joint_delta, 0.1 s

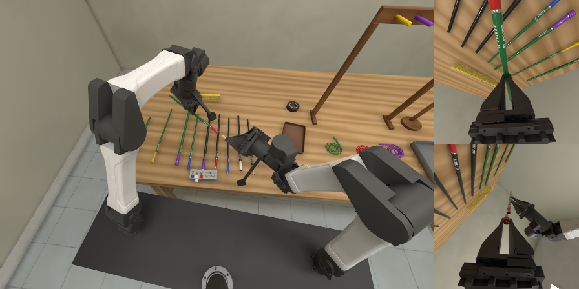R joints 37 15 145 -65 74 53, 374 35 956, 60 80 -9, -41 41 82, 13. L joints 16 30 69 70 109 71, 482 197 960, 25 26 -93, -83 56 -6, 8. Camera 22 13 1492, 52 10 -85, 18 -98 0

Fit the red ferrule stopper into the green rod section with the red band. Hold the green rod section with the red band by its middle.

R500500500500503538490 L512500500500500500492
